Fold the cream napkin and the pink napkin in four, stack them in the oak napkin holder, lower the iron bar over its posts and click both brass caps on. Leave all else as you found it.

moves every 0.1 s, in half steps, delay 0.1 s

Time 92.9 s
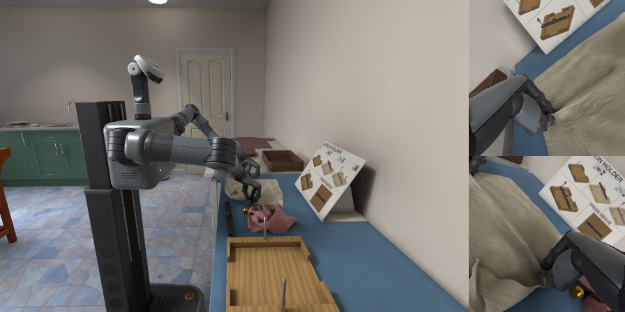C514 R522619508501600500598499522000t517531623i523545623m506548624r487547621e492539417 L530619584501600500400501499000t516469622i523455623m506454623r487453621e434519599

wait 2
Rt504531487
R502508498 L502508504
R502490498 L504490504500500502500
R502466500500500502500 L504468504t505470488
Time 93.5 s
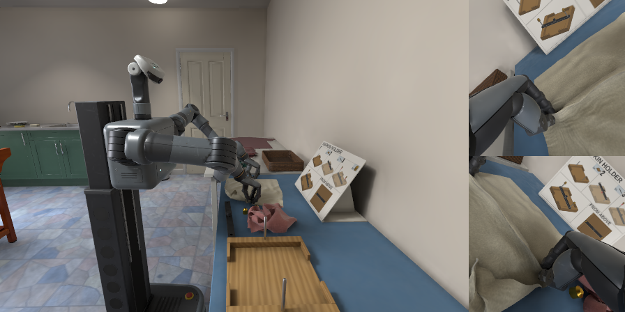C514 R522619507501600500598499522000t517532623i523545623m506548624r487547621e492538417 L530619584501600500400501499000t516469623i523455623m506455623r487453621e434519599

R502440500500500502500 L502442504t505470488
R498428496t504530487e501454488 L498428502e484480497
R498434494e499456488 L498432502t505470488e472474493
R500450494 L498448502
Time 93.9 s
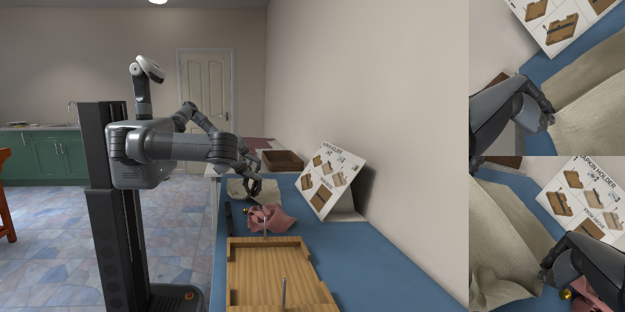C514 R522610507500600500598500522000t517533623i523546623m506546624r487547621e492532414 L531611585500600500400500499000t516469623i523454623m506454624r487453621e430515598

R502472496 L498476504
L502490502
hold
hold
